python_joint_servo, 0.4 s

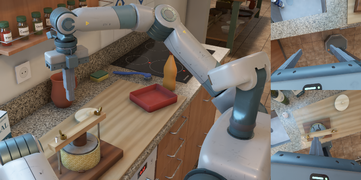R joints 129 6 -107 69 -50 94 -96, 607 26 1229, 0 0 -100, -43 -90 0, 0. L joints 23 122 -5 126 125 -89 28, 329 475 1152, 0 0 -100, 0 -100 0, 128. Torso joints 668. Base. Camera -48 758 1779, 43 -77 -48, -87 -50 2
right.servo_j([2.253, 0.100, -1.868, 1.212, -0.867, 1.634, -1.669])
right.gripper.move(0.000)
left.servo_j([0.397, 2.121, -0.080, 2.195, 2.189, -1.549, 0.484])
left.gripper.move(0.128)
torso.move(0.668)
base.move(0.000, 0.000, 0.000)

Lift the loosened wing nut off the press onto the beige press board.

right.servo_j([2.269, 0.061, -1.925, 1.219, -0.821, 1.573, -1.312])
right.gripper.move(0.047)
left.servo_j([0.398, 2.121, -0.082, 2.195, 2.189, -1.549, 0.483])
